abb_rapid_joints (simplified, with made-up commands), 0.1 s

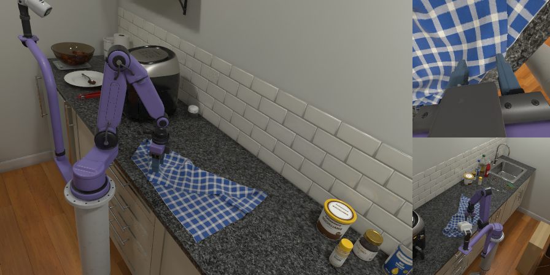R joints -42 66 3 148 1 29 26, 279 12 60, 0 0 -100, -77 -63 0, 47. Camera -245 -765 809, 60 60 -53, 77 -62 16
MoveAbsJ [-42.3,66.0,3.4,147.8,0.5,28.9,26.5], v10, fine, tool0;
g_MoveTo 46.9;

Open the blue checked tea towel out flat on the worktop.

MoveAbsJ [-46.8,73.1,10.4,147.8,0.7,21.8,24.6], v300, fine, tool0;
